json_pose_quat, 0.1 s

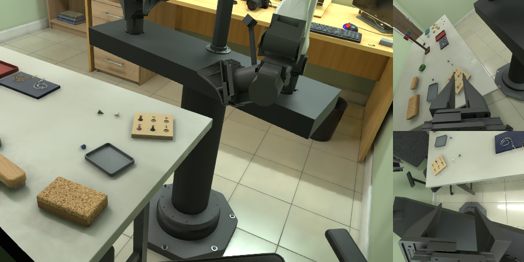R 207 -162 184, 42 45 -79, 9 -89 -46, 75. L 340 187 160, 15 -85 -50, -90 9 -42, 18. Camera 998 587 508, -71 -43 -56, -58 81 11
{"right": {"position": [0.207, -0.162, 0.184], "rotation": [0.239, -0.946, 0.008, -0.220], "gripper": 0.075}, "left": {"position": [0.340, 0.187, 0.160], "rotation": [0.215, 0.504, -0.705, 0.450], "gripper": 0.018}}

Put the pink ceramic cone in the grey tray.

{"left": {"position": [0.357, 0.177, 0.149], "rotation": [0.176, 0.429, -0.784, 0.413]}}
